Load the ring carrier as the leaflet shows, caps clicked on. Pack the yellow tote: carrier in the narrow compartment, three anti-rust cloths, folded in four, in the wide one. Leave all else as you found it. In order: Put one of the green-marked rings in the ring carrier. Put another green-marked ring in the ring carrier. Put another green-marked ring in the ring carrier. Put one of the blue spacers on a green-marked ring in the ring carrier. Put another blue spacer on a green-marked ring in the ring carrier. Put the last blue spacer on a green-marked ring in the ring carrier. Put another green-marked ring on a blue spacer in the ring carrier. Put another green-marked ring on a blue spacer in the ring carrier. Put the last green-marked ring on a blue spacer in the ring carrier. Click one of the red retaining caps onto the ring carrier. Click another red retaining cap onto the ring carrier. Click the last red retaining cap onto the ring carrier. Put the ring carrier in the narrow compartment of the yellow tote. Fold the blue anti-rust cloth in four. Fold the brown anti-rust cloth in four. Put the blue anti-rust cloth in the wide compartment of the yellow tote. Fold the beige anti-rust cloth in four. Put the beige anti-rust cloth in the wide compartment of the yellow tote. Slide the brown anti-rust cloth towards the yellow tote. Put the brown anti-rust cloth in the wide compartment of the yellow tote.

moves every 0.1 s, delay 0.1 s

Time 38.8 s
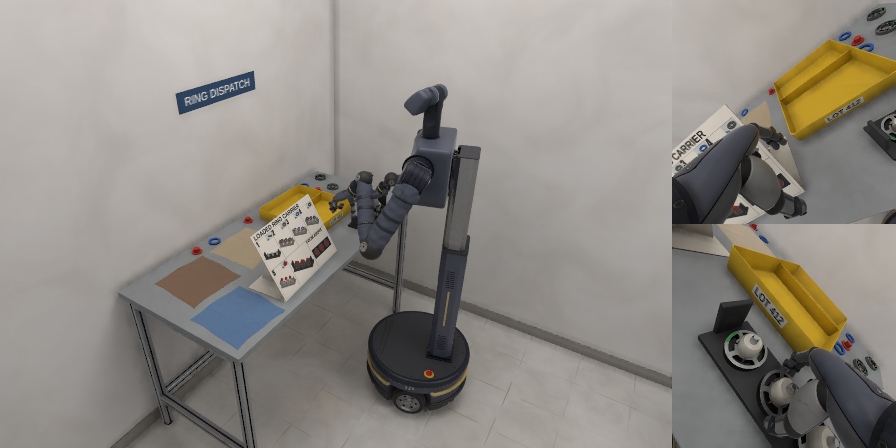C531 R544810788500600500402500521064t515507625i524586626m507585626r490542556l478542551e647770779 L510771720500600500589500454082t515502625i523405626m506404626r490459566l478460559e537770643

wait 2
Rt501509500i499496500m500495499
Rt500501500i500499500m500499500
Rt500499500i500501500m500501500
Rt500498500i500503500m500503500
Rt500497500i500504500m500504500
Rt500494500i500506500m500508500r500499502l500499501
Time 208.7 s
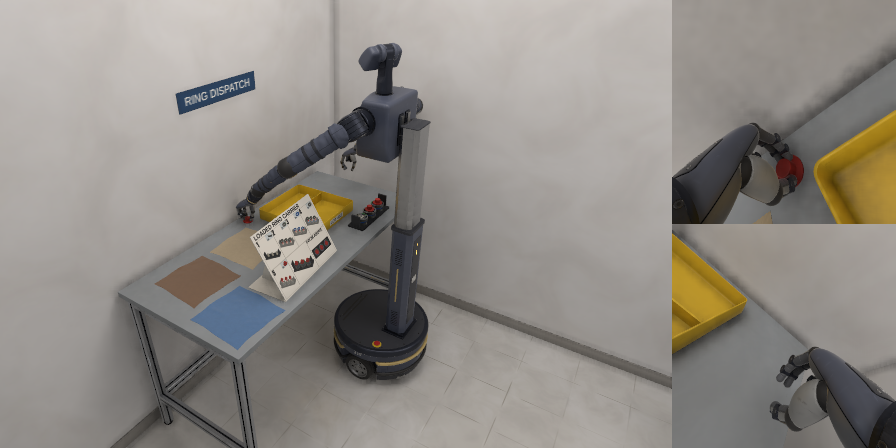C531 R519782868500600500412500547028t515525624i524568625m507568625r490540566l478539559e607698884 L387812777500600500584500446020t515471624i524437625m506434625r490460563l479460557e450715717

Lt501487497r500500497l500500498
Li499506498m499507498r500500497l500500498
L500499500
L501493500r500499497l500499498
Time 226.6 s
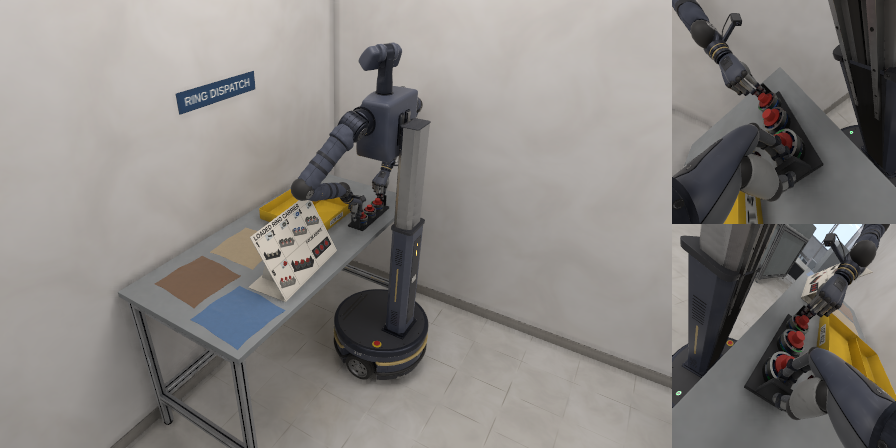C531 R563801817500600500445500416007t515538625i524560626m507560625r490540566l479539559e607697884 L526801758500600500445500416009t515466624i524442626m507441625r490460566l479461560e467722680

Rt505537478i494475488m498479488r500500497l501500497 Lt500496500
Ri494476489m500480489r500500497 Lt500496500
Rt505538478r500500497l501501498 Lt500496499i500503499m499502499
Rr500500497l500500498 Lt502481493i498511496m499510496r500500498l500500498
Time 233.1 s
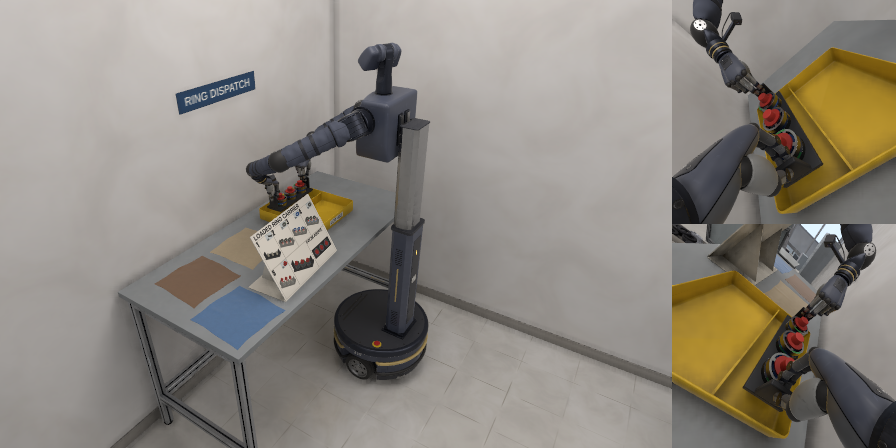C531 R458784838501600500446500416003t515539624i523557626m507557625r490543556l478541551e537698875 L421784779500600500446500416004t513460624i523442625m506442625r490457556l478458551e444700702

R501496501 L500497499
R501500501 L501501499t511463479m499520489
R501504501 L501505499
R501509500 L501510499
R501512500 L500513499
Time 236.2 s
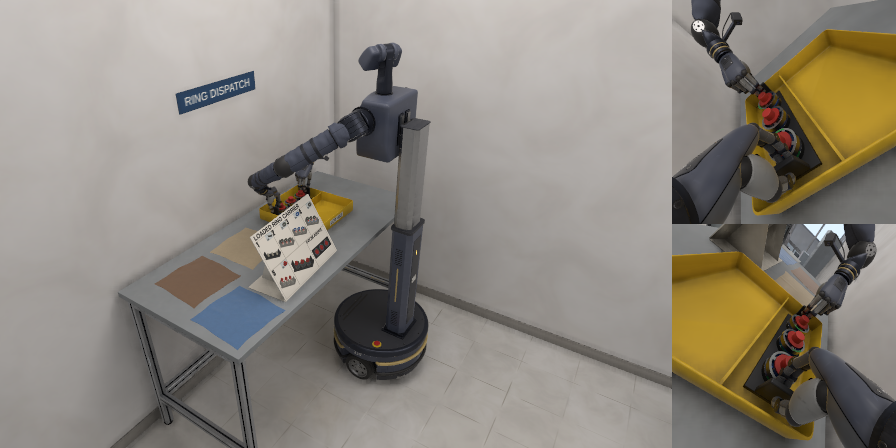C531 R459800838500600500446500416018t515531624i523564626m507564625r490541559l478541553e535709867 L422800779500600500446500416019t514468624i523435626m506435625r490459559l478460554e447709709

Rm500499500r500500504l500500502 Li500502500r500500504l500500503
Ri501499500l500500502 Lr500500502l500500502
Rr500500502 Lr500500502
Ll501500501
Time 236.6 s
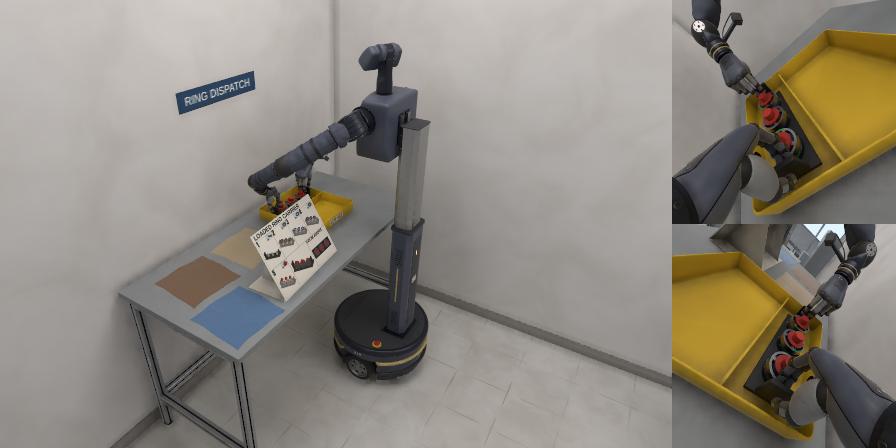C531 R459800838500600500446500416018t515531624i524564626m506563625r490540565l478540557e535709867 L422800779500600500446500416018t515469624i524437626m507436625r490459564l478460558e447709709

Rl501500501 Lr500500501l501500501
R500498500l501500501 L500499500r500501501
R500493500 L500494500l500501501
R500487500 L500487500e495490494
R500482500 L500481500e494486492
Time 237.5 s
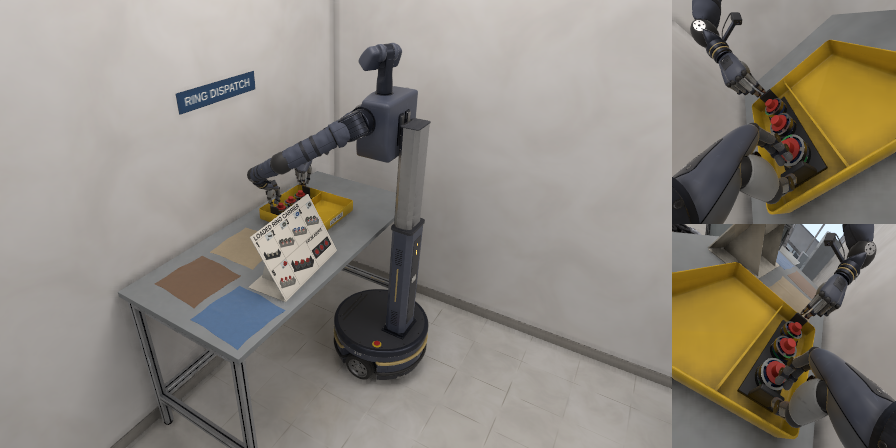C531 R459790838500600501446500416018t515531624i524563626m506563625r490540566l479540559e536703872 L422790779500600500446500416018t515469624i524437626m507436625r490460566l478461559e444703704

R509472501500507500500t500480500i500520500m500520500e511475518 L507472499500493500500t500520500i500480500m500480500
R514478502500512500500e515476518 L511478498500488500500
R517485502500516500500e516475517 L514485498500485499500
R519489502499517500500e514473515 L516489498500483499500
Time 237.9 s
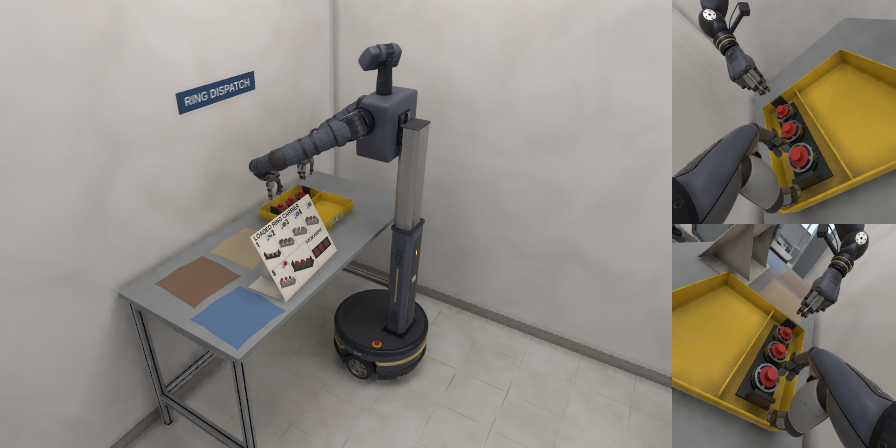C531 R462778839500600501438501422054t515513624i524581626m506582625r490540566l479540559e541692880 L424779778499600500455499411054t515487624i524418626m507418625r490460566l478461559e443696696

R519490503499517500500e509468512 L516490498500483500500
R518490503500517499500e507469509 L515490498500483500500
R518491502500516499500e511480508 L514491498500484500500
R520491500499516499500e520495509 L515491498500484500500
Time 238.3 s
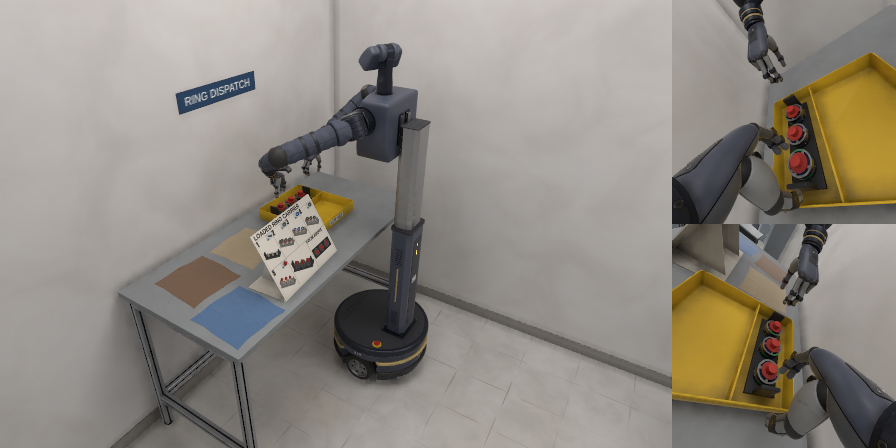C531 R470774840500600501420501440059t515509624i524584626m506584625r490540566l479540559e545679885 L431774777500600499478499402060t515491624i524416626m507416625r490460566l478461559e444690688

R520491501499517500500e532509511 L517490498500483500500
R520490502500518500500e537517510 L517490499500483499500
R519490503500518500500e535518507 L517490499500483499500
R519490503500518500500e531513505 L517490498500482500500
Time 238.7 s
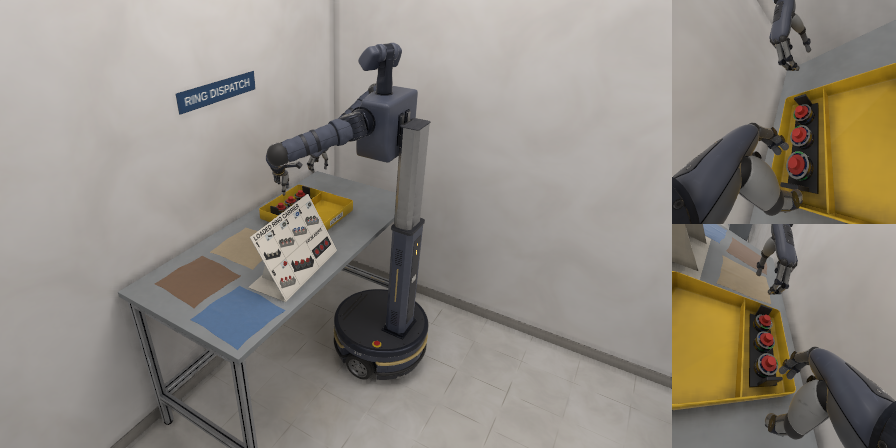C531 R478770840501600500408501461059t515509624i524584626m506584625r490540566l479540559e557681889 L438770777500600499503499400060t515491624i524416626m507416625r490460566l478461559e445685683

R519490503500518500500 L515490497500482500500
R518490502501518500500 L515490498500483500500
R519490502500517500500 L515490498500483500500
R519490502500517500500 L516490498500482500500
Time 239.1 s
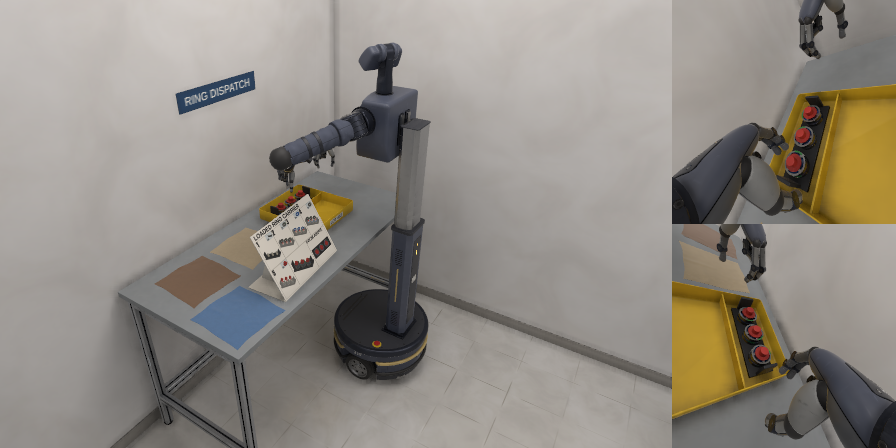C531 R487765842500600500401500487059t515509624i524584626m506584625r490540566l479540559e570687891 L445766776500600500528500404060t515491624i524416626m507416625r490460566l478461559e448688678

R520491503500517500500 L516490499500482500500
R520491502500517500500 L516490499500483500500
R519490502500517500500 L516491498500483500500
R517491502500516500500 L514491498500484500500
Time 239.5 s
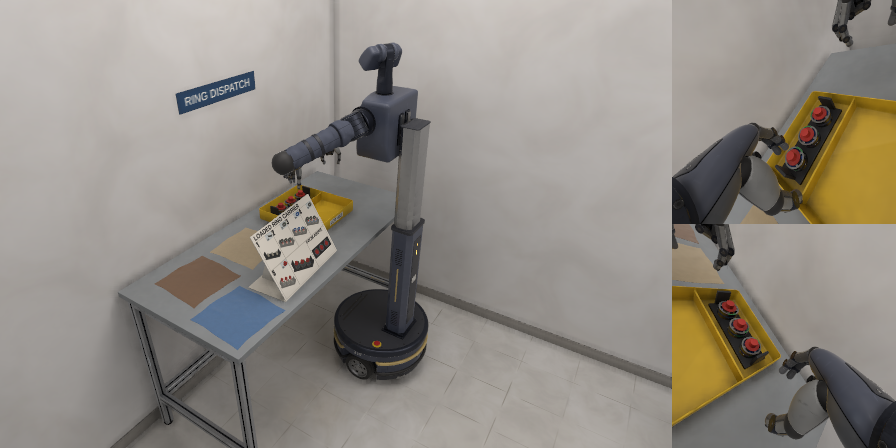C531 R495761843500600500401500512059t515509624i524584626m506584625r490540566l479540559e578689891 L452761775500600500552500415060t515491624i524416626m507416625r490460566l478461559e450692677

R516493502500514499500 L512492499500486500500
R512494501500510499500 L510494499500490500500
R508496501501507500500 L507497499500493500500
R504498501501504500500 L503498500
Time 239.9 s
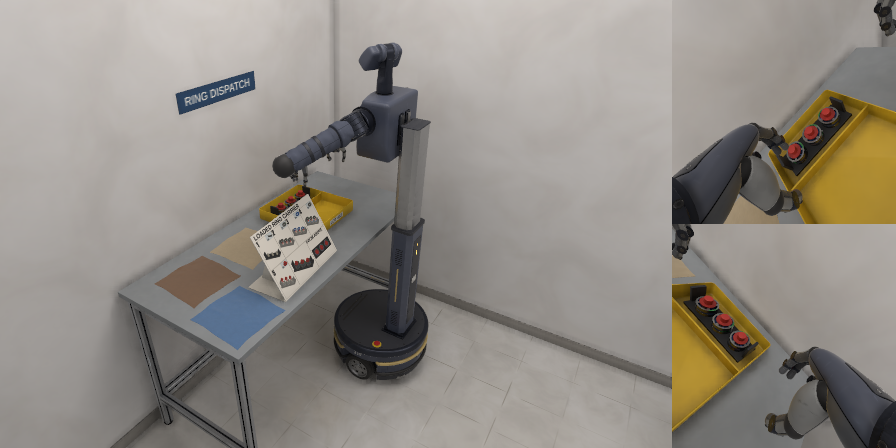C531 R502758844500600499405500533059t515509624i524584626m506584625r490540566l479540559e582690891 L457758774500600501568500427060t515491624i524416626m507416625r490460566l478461559e450696679

R501500500 L501500500499499500500
L500500500
hold
hold
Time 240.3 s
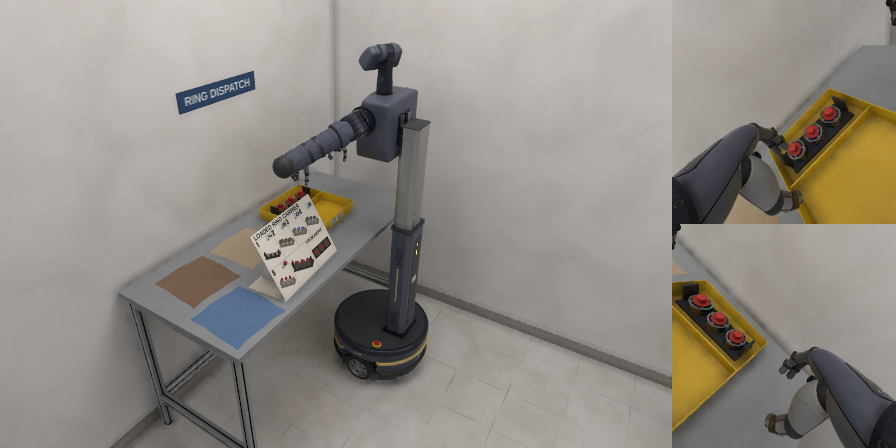C531 R503757844500600500407500536059t515509624i524584626m506584625r490540566l479540559e582690891 L458757774500600500571500429060t515491624i524416626m507416625r490460566l478461559e450697680

B495500500
B484500500
B471500500
B459500501
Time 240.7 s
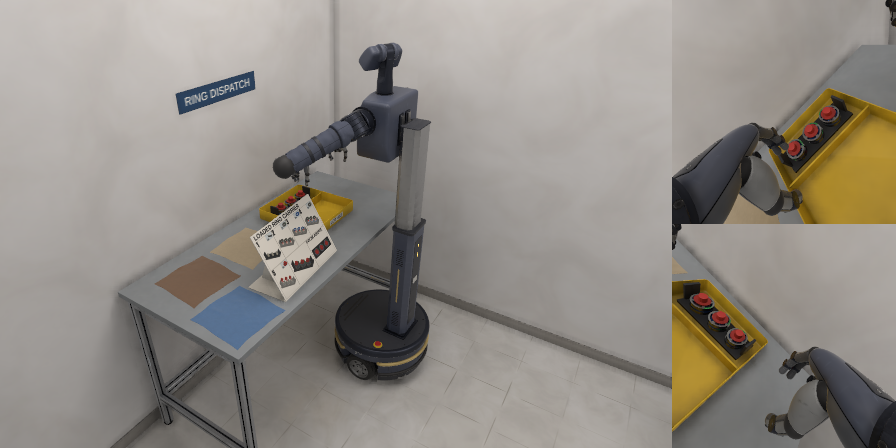C531 R504758843500600500407500536059t515509624i524584626m506584625r490540566l479540559e585690889 L459758774500600500571499429060t515491624i524416626m507416625r490460566l478461559e452697679

B449500501
B442500501
B438500501
B437500501
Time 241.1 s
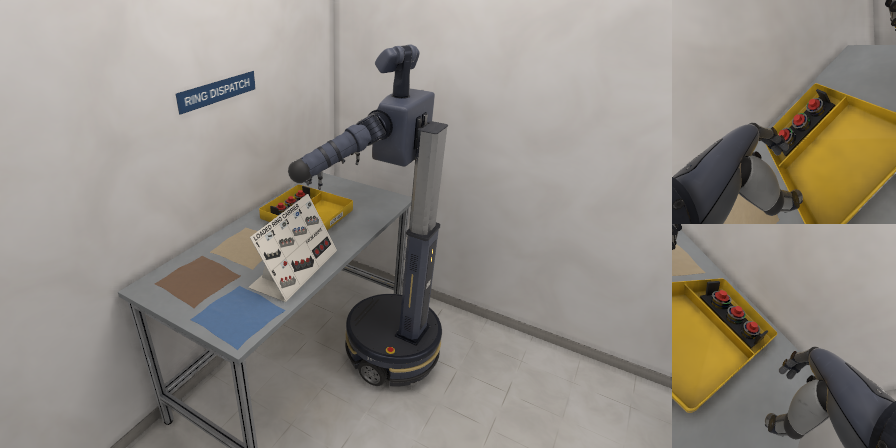C531 R523757831500600500407500536059t515509624i524584626m506584625r490540566l479540559e602690878 L478757762500600500571500429060t515491624i524416626m507416625r490460566l478461559e470697668

B438500500
B443500500
B451500500
B461500500
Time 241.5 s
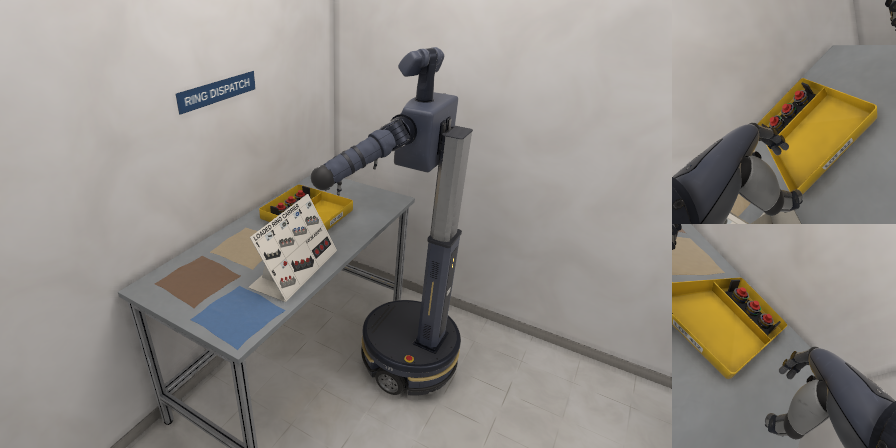C531 R545757816500600500407500536059t515509624i524584626m506584625r490540566l479540559e624690864 L500757747500600500571500429060t515491624i524416626m507416625r490460566l478461559e492697653

B472500500
B485500500
B496500502
B501500506
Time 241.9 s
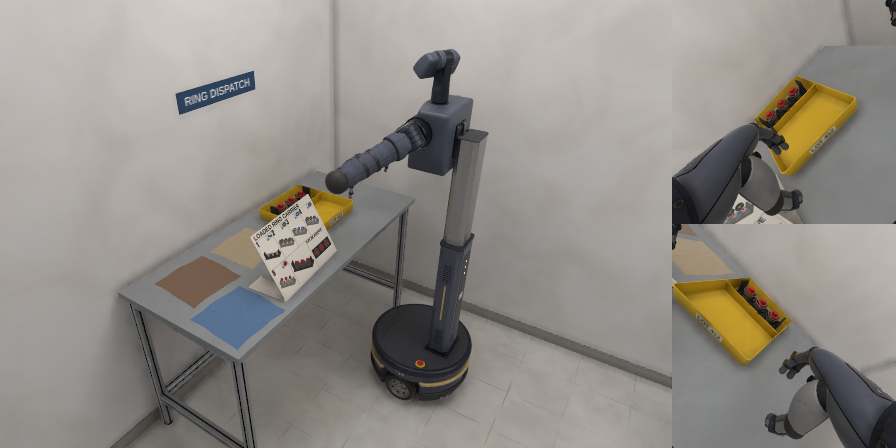C531 R556757809500600500407499536059t515509624i524584626m506584625r490540566l479540559e634690857 L511757740500600500571500429060t515491624i524416626m507416625r490460566l478461559e502697646

B501500513
B500500520
B500500528
R501498498 L502499497 B500500534
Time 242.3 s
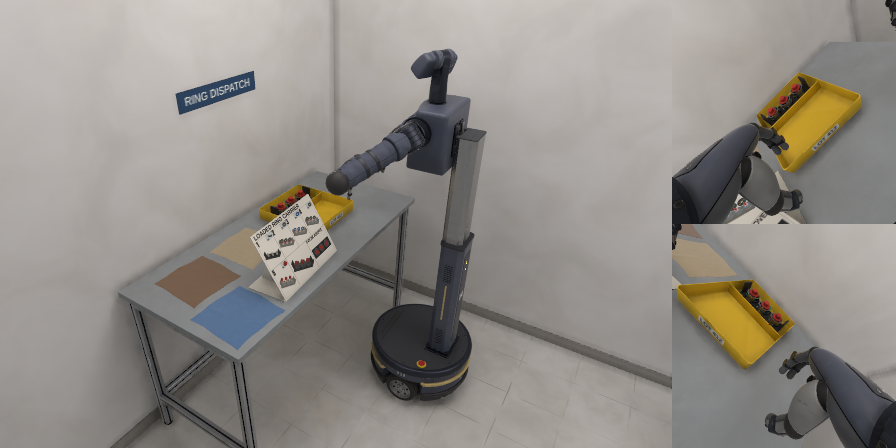C531 R551758808500600500405500532059t515509624i524584626m506584625r490540566l479540559e629690857 L509758737500600500573500432060t515491624i524416626m507416625r490460566l478461559e505697642

R499499499 B500500541
B500500546
B500500552
B500500557
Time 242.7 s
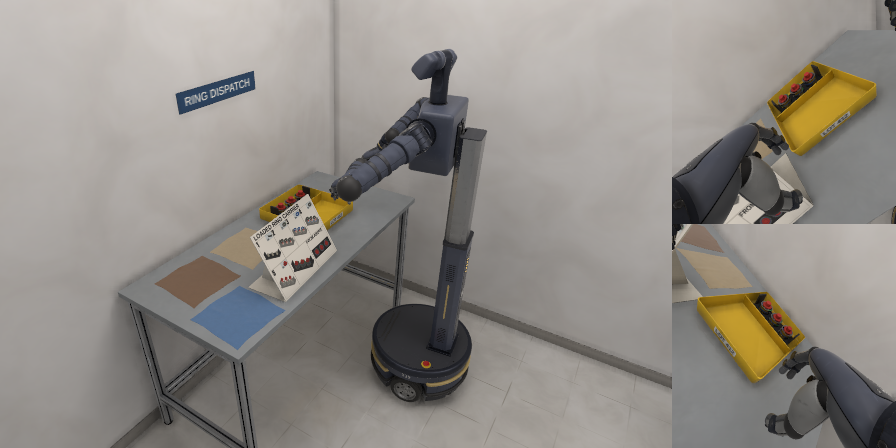C531 R542757799500600500402500521059t515509624i524584626m506584625r490540566l479540559e613690858 L508757724500600500581500441060t515491624i524416626m507416625r490460566l478461559e515697629

B500500563
R501500498 B500500567
L500500499 B500500571
B500500575
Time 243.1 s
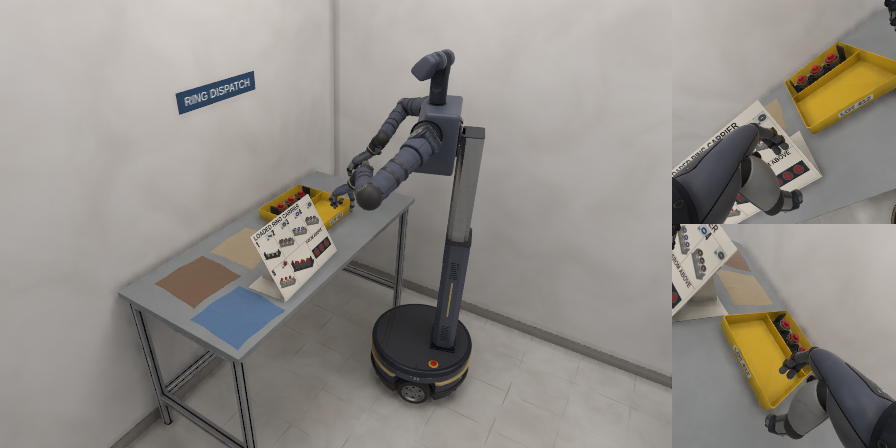C531 R529757784500600500400500503059t515509624i524584626m506584625r490540566l479540559e588690855 L510757704500600500590500457060t515491624i524416626m507416625r490460566l478461559e534697612

B500500578
B500500580
B500500582
L501500499 B500500585
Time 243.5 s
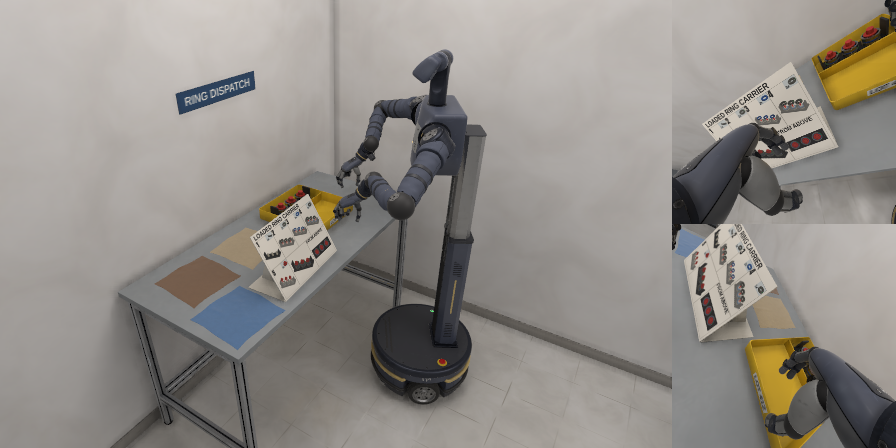C531 R516757762500600500402500480059t515509624i524584626m506584625r490540566l479540559e557691845 L516757680500600500598500479060t515491624i524416626m507416625r490460566l478461559e561697596

B500500586
B500500586
B500500585
R500499500 B500500585
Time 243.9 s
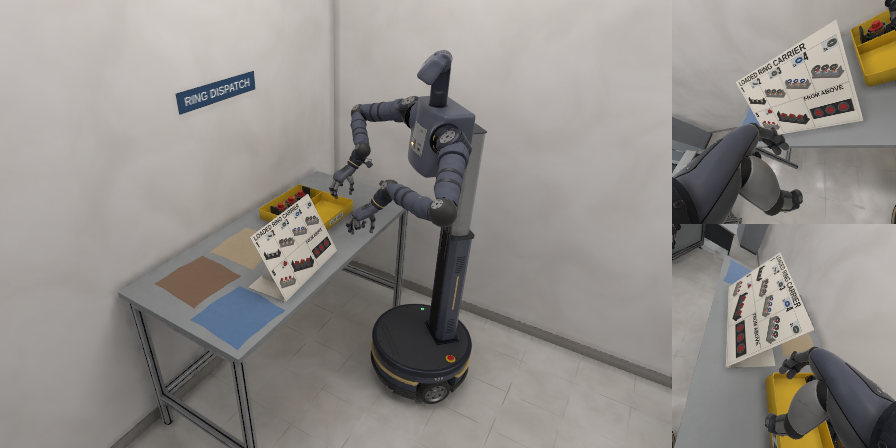C531 R509757735500600500410500456059t515509624i524584626m506584625r490540566l479540559e528691826 L530757655500600500600500504060t515491624i524416626m507416625r490460566l478461559e594697586

B500500584
B500500582
B500500579
B500500576
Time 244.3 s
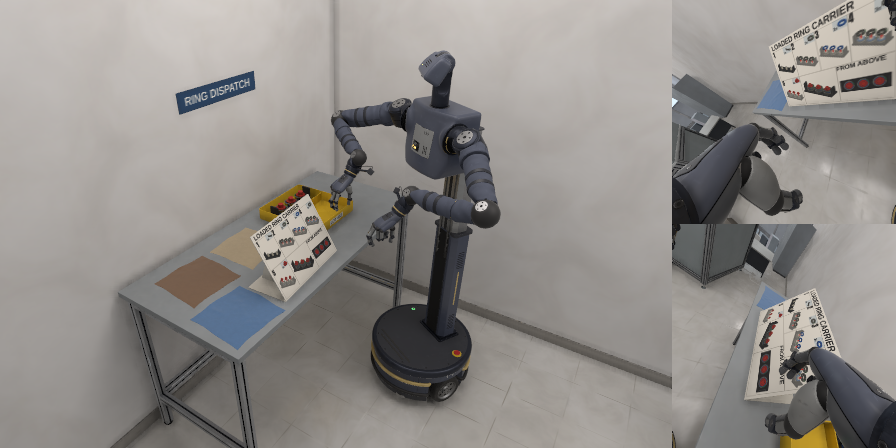C531 R508757708500600500424500435059t515509624i524584626m506584625r490540566l479540559e504691800 L549757636500600500596500529060t515491624i524416626m507416625r490460566l478461559e628697585

B499500573
B499500569
L500499501 B500500565
R500500501 B500500560
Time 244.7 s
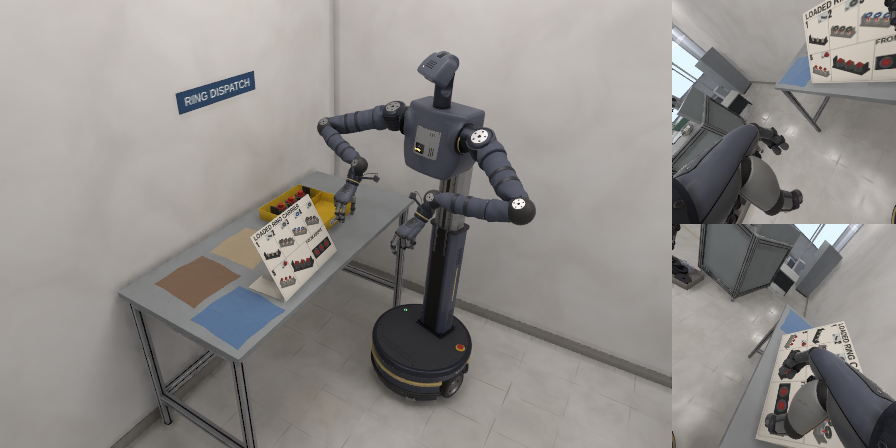C531 R514757685500600500440500420059t515509624i524584626m506584625r490540566l479540559e490691774 L569758623500600500587500549060t515491624i524416626m507416625r490460566l478461559e658697591

B500500554
B500500548
B500500543
R500500501 B500500537
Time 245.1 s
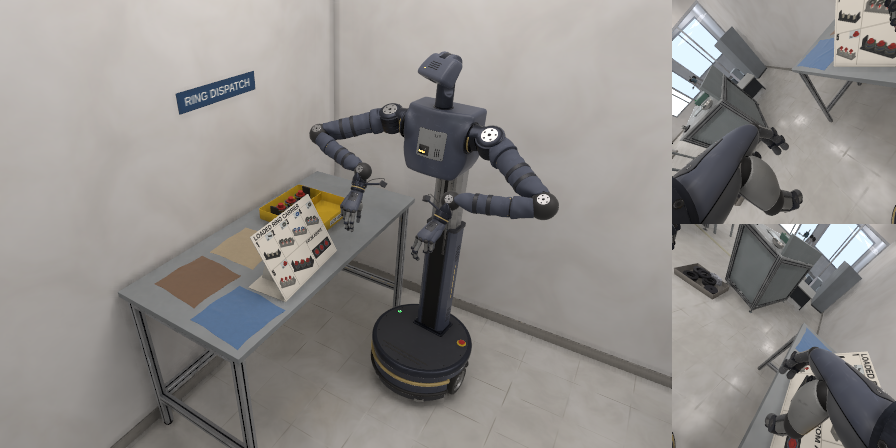C531 R521757668500600500455500411059t515509624i524584626m506584625r490540566l479540559e483691752 L586757617500600500578500563060t515491624i524416626m507416625r490460566l478461559e678697599

B500500530
L499500500 B500500523
R499500501 B500500517
L498500501 B500500510
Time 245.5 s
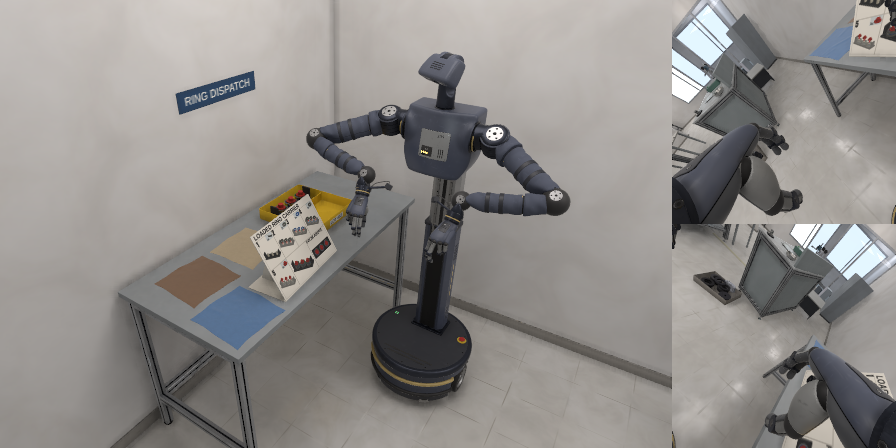C531 R527757660500600500463500407059t515509624i524584626m506584625r490540566l479540559e480691740 L596757614500600500572500570060t515491624i524416626m507416625r490460566l478461559e690697606

L499500501
B503500500
B508500499
B514500499
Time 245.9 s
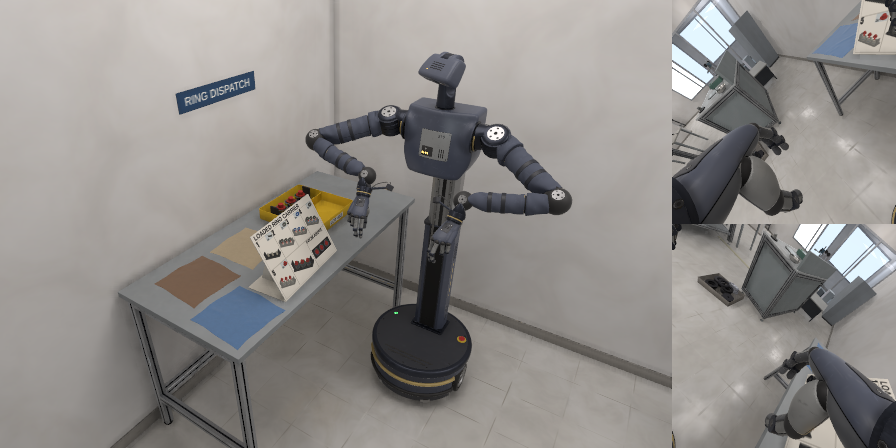C531 R527757658500600500465500406059t515509624i524584626m506584625r490540566l479540559e480690737 L597757614500600500570500571060t515491624i524416626m507416625r490460566l478461559e691697607

B519500500
B523500500
B528500500
B533500499
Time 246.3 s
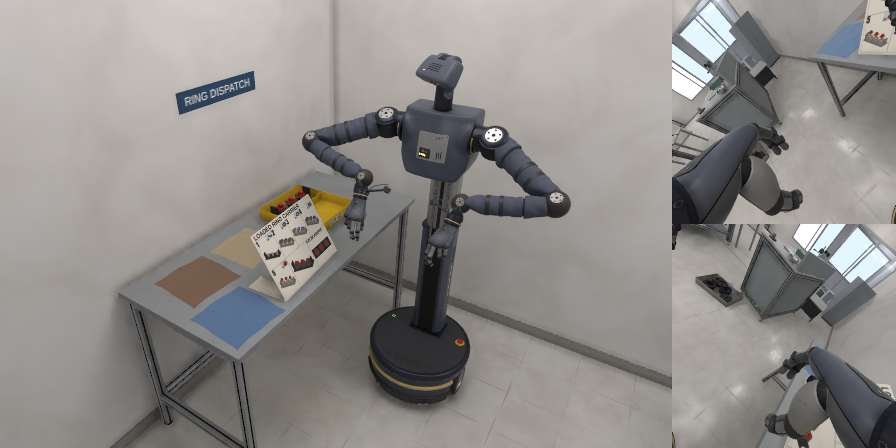C531 R523757652500600500465500406059t515509624i524584626m506584625r490540566l479540559e475690731 L593757607500600500570500571060t515491624i524416626m507416625r490460566l478461559e687697600

B538500500
B542500500
B546500500
B550500500
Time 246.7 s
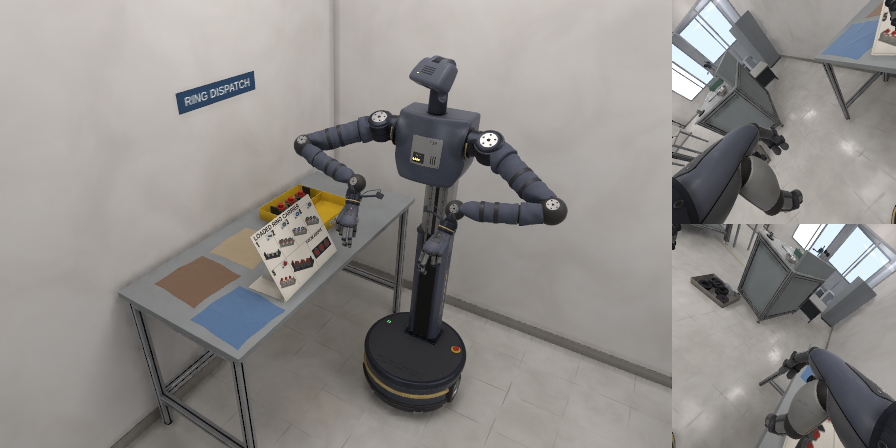C531 R515757639500600500465500406059t515509624i524584626m506584625r490540566l479540559e467690717 L584757594500600500570500571060t515491624i524416626m507416625r490460566l478461559e678697587

B554500500
B558500500
B561500500
B563500500
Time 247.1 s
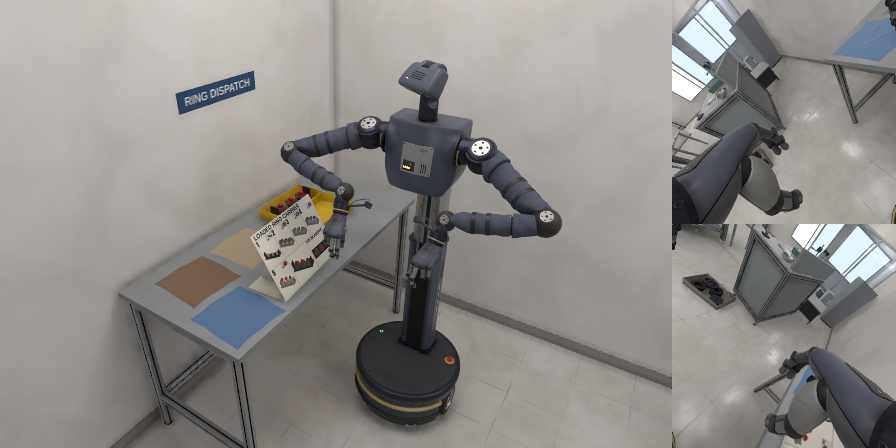C531 R502757619500600500465500406059t515509624i524584626m506584625r490540566l479540559e454690698 L572757575500600500570500571060t515491624i524416626m507416625r490460566l478461559e666697568

B566500500
B569500500
B571500500
B572500500
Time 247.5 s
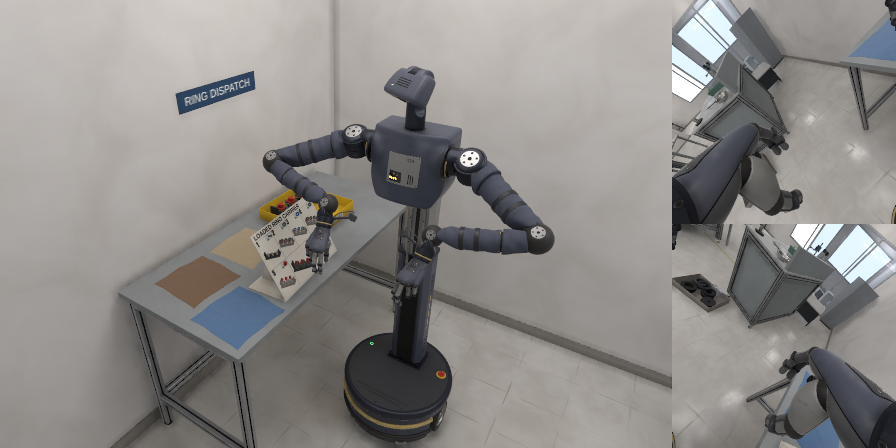C531 R487757595500600500465500406059t515509624i524584626m506584625r490540566l479540559e439690674 L557757551500600500570500571060t515491624i524416626m507416625r490460566l478461559e651697544

B574500501
B575500501
B575500500
B575500500
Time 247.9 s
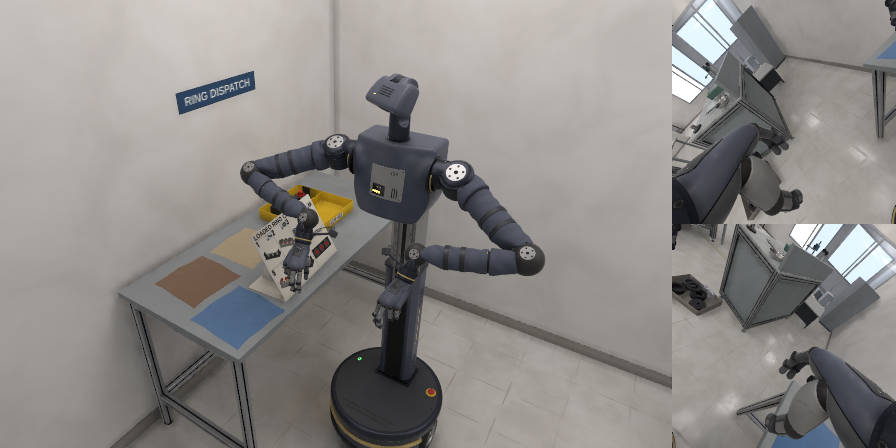C531 R470757568500600500465500406059t515509624i524584626m506584625r490540566l479540559e422690647 L540757524500600500570500571060t515491624i524416626m507416625r490460566l478461559e634697517

B576500500
B576500500
B574500500
B573500500
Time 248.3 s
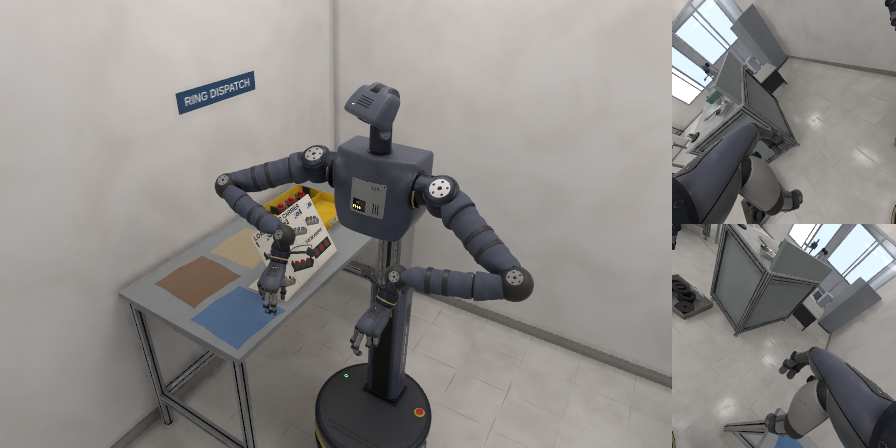C531 R452757541500600500465500406059t515509624i524584626m506584625r490540566l479540559e404690620 L522757496500600500570500571060t515491624i524416626m507416625r490460566l478461559e616697490

B572500500
B570500500
B568500501
B566500501
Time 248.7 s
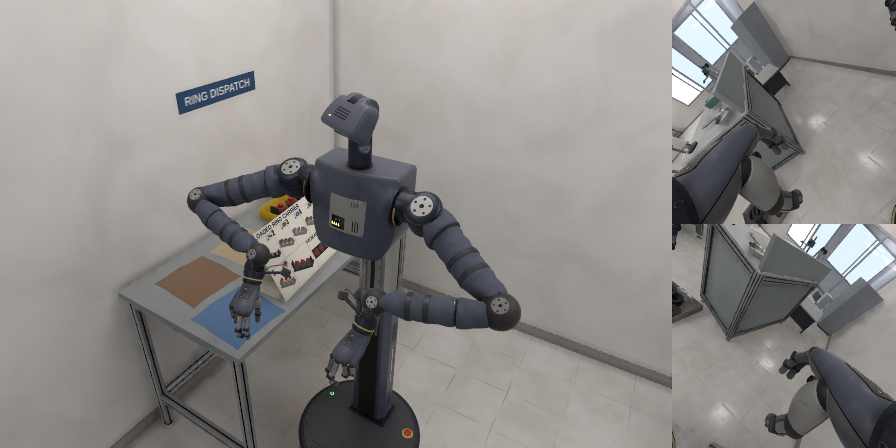C531 R436757514500600500465500406059t515509624i524584626m506584625r490540566l479540559e388690593 L505757470500600500570500571060t515491624i524416626m507416625r490460566l478461559e600697463

B563500500
B560500500
B556500500
B553500500
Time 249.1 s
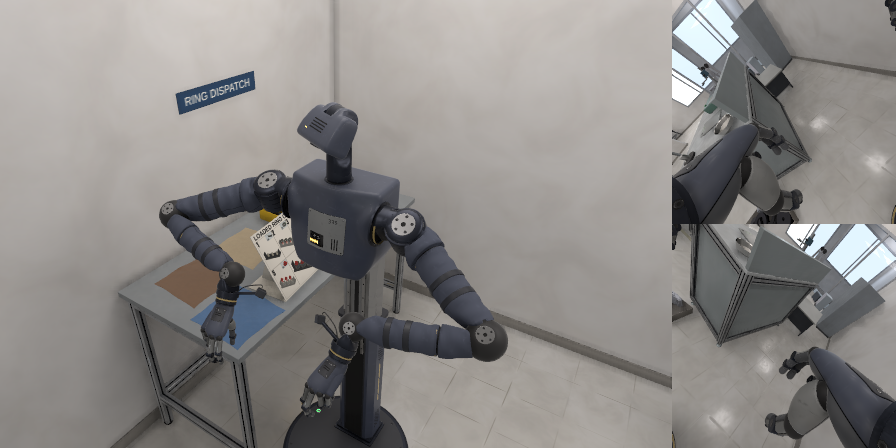C531 R421757491500600500465500406059t515509624i524584626m506584625r490540566l479540559e373690570 L491758447500600500570500571060t515491624i524416626m507416625r490460566l478461559e585697440

B549500500
B545500500
B541500500
B536500500
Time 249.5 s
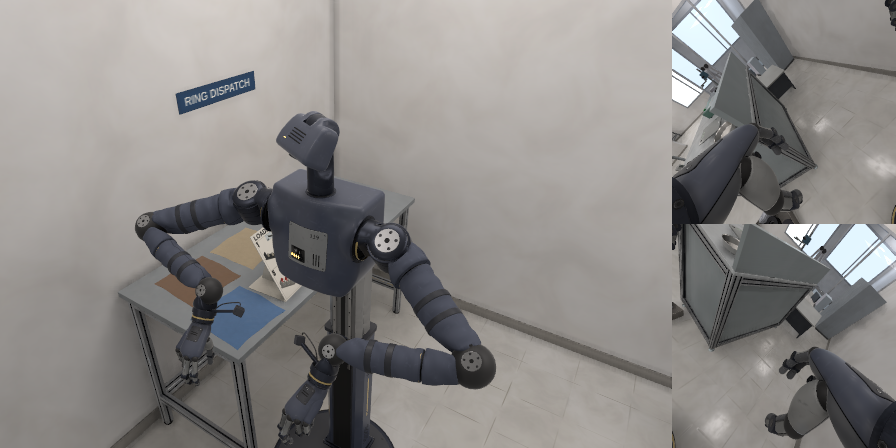C531 R409757473500600500465500406059t515509624i524584626m506584625r490540566l479540559e361690552 L479758429500600500570500571060t515491624i524416626m507416625r490460566l478461559e573697422

B532500500
B527500500
B522500500
B517500500
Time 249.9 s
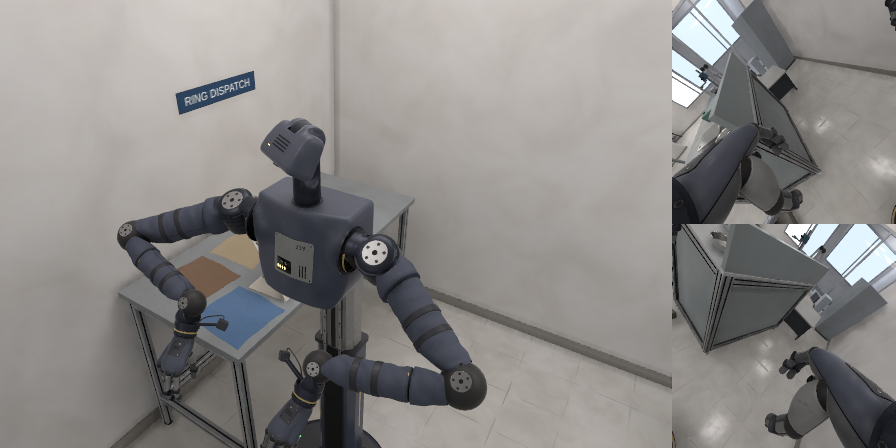C531 R402757461500600500465500406059t515509624i524584626m506584625r490540566l479540559e354690540 L471758417500600500570500571060t515491624i524416626m507416625r490460566l478461559e566697410

B512500500
B507500500
hold
hold
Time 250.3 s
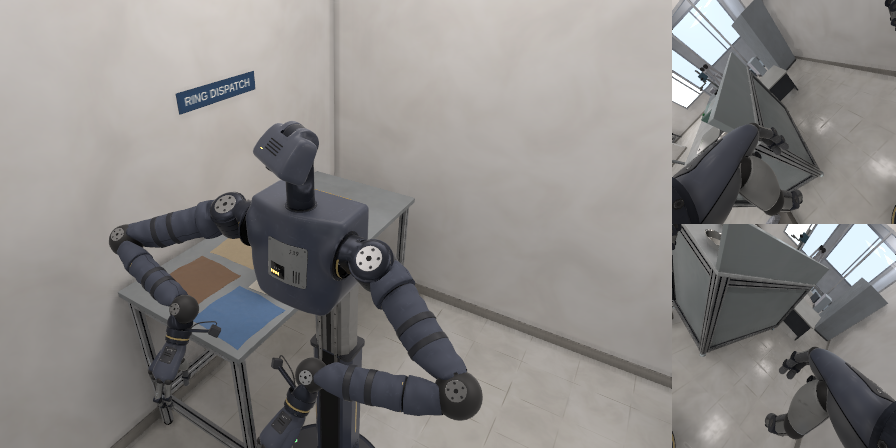C531 R399757456500600500465500406059t515509624i524584626m506584625r490540566l479540559e351690535 L468758412500600500570500571060t515491624i524416626m507416625r490460566l478461559e563697406

hold
hold
hold
hold
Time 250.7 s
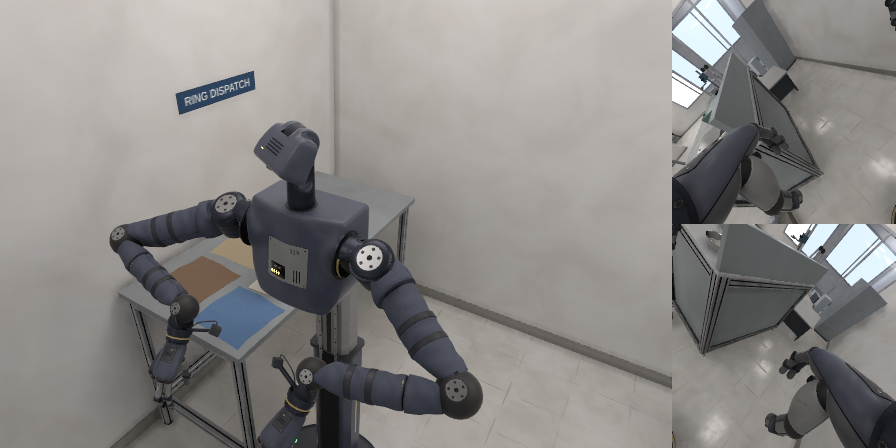C531 R399757457500600500465500406059t515509624i524584626m506584625r490540566l479540559e351690535 L469757412500600500570500571060t515491624i524416626m507416625r490460566l478461559e563697406

Le502508505
Le505516510
Le506522514
Le506524516
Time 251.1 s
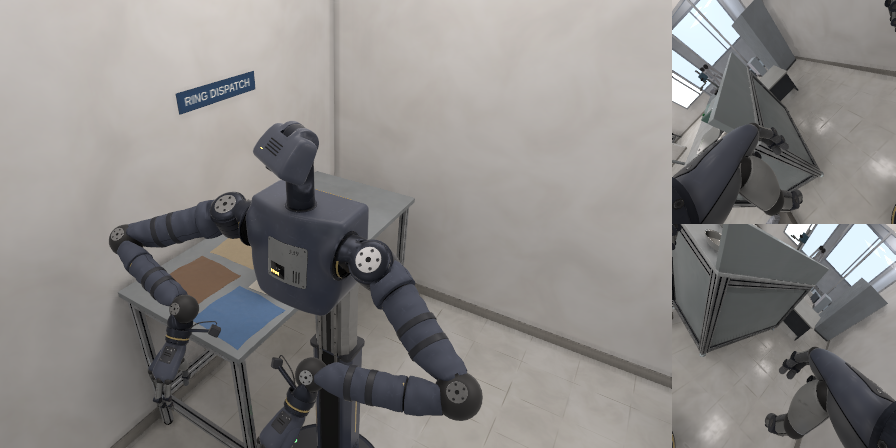C531 R399757456500600500465500406059t515509624i524584626m506584625r490540566l479540559e351690535 L468757412500600500570500571060t515491624i524416626m507416625r490460566l478461559e564700408

Le505524517
Le504524518
Le503525520
Le501526522
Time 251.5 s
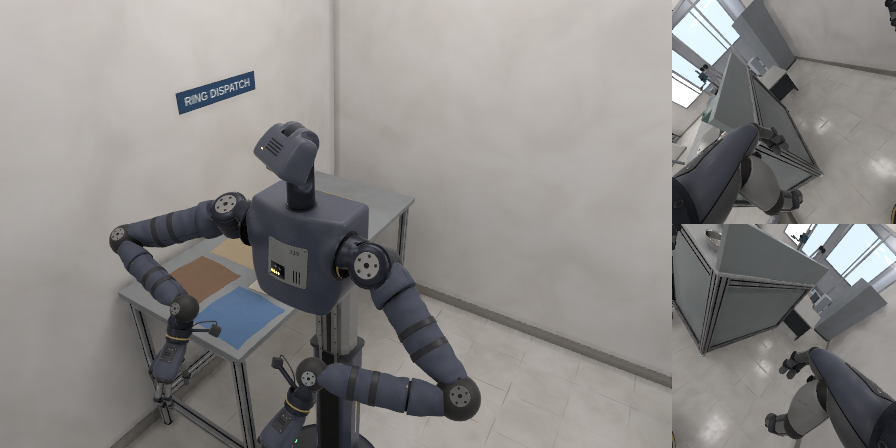C531 R399757456500600500465500406059t515509624i524584626m506584625r490540566l479540559e351691535 L469757412500600500570500571060t515491624i524416626m507416625r490460566l478461559e566710415

Le500527524
Le498527525
Le496528527
Le493529530
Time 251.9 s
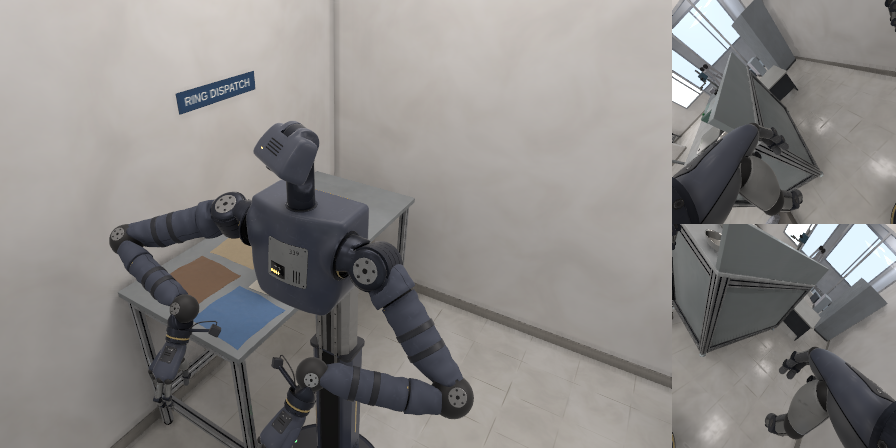C531 R399757456500600500465500406059t515509624i524584626m506584625r490540566l479540559e351690535 L469757412500600500570500571060t515491624i524416626m507416625r490460566l478461559e566722425

Le491529532
Le490523529
hold
hold
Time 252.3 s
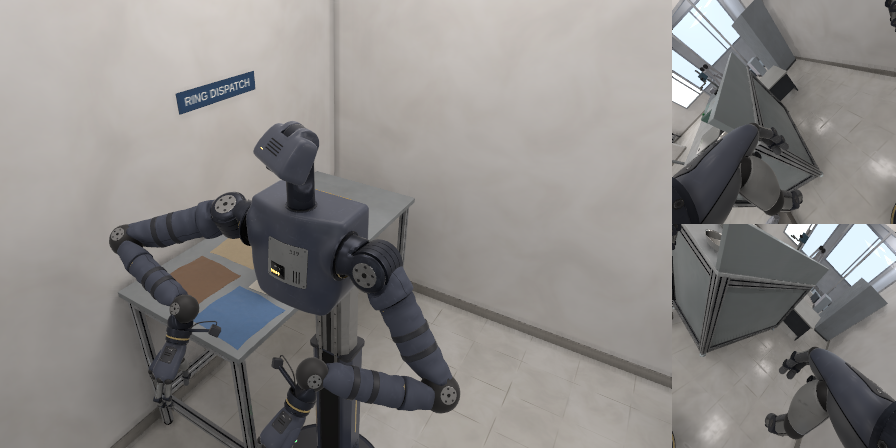C531 R399757456500600500465500406059t515509624i524584626m506584625r490540566l479540559e351690535 L469757412500600500570500571060t515491624i524416626m507416625r490460566l478461559e563733438

hold
hold
Lt500501500i500498500
Lt500505501i500493501m499496501r500501505l501500501
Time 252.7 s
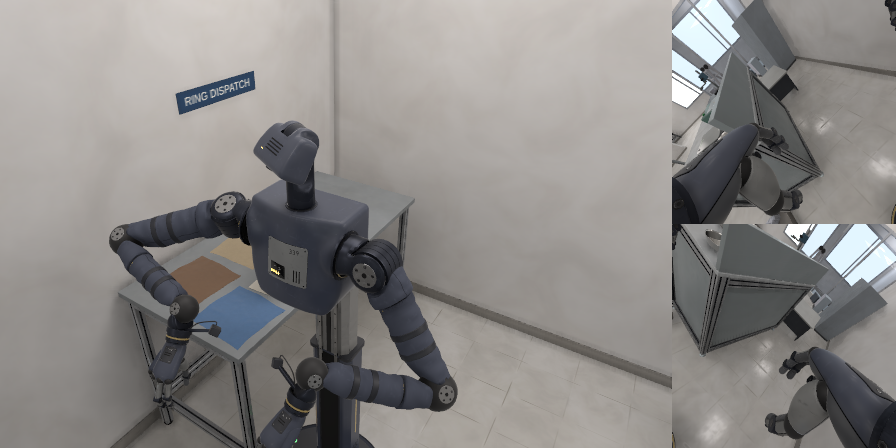C531 R399757456500600500465500406059t515509624i524584626m506584625r490540566l479540559e351690535 L469757412500600500570500571060t515491624i524416626m507416625r490460566l478461559e562734438

Lt500513501i499486501m499489501r499499525l501502514
Lt500518500i498483499m498483501r497474550l499490538
Lt500515498i497488498m498483499r497440548l494458546
Li498493498r499442528l492438528
